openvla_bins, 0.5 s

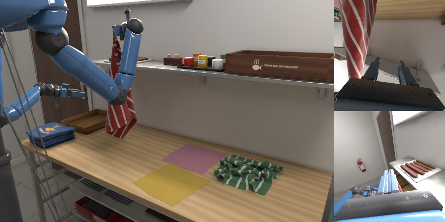R -265 -406 1406, -54 -12 83, 84 -18 52, 3. L -501 -103 1597, 88 7 47, -44 -27 86, 50. Base. Camera 724, -2 -95 -30

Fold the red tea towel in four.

128 128 128 128 128 128 0 128 128 128 128 128 128 135 128 128 128
